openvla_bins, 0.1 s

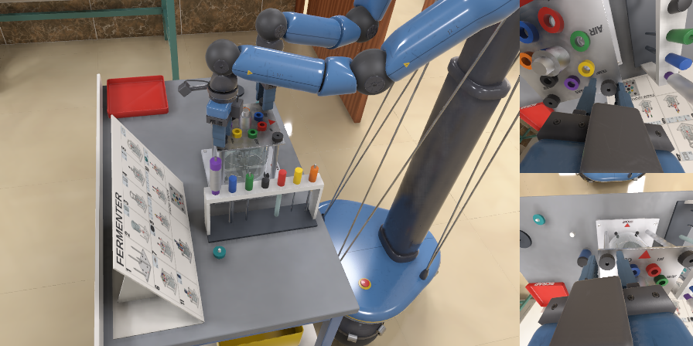R 12 -198 1254, -6 69 72, 38 68 -63, 36. L -93 -92 1138, -7 69 72, -25 69 -68, 37. Base. Camera 959, 7 -69 -72

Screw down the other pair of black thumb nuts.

128 128 128 128 128 128 1 128 128 128 128 128 128 0 128 128 128
